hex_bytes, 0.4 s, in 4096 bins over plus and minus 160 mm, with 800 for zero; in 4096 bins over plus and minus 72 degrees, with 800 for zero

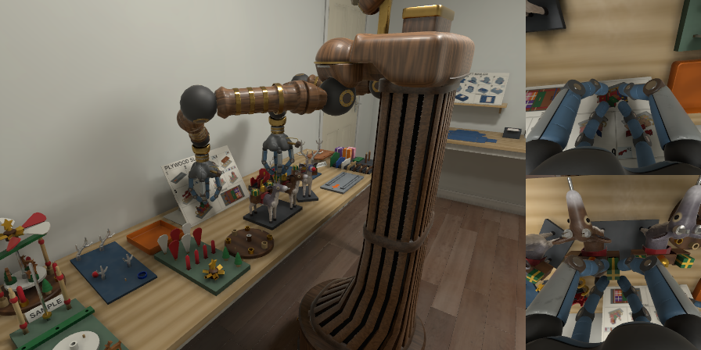R 61 497 1360, 1 100 0, -100 1 -9, 29, tips 0 -24 179, 24 0 179, 0 25 179, -25 0 179. L -267 599 1295, 1 100 0, 4 0 -100, 34, tips 0 27 178, 27 0 179, 0 -26 178, -26 0 179. Base. Camera 711, -1 35 93, 100 2 0

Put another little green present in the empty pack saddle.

7F580A8347E9803815ECC800800800800800800800800800800800800800800800800800800D35800800800800800800800800800800800800800800800
